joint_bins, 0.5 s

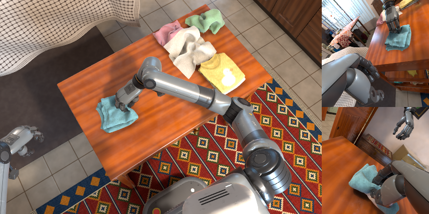R joints 42 31 -35 95 81 -74 -41, 561 3 808, -1 14 -99, 1 99 14, 0, tips 18 43 120, 25 59 124, 6 61 124, -13 53 119. L joints 34 93 -30 104 116 -59 -35, 554 364 917, 1 0 -100, -62 78 -1, 29, tips 16 -24 123, 26 -69 124, 6 -70 125, -15 -70 121. Torso joints 543. Base. Camera 143 74 1834, 32 -17 -93, -50 -87 -1

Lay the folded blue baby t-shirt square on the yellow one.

156 127 126 130 129 104 150 0 128 128 128 128 128 128 128 127 127 128 128 129 128 128 128 128 128 128 128 79 128 128 128 128 128 128 128 128 128 128 128 128 128 128 128 128
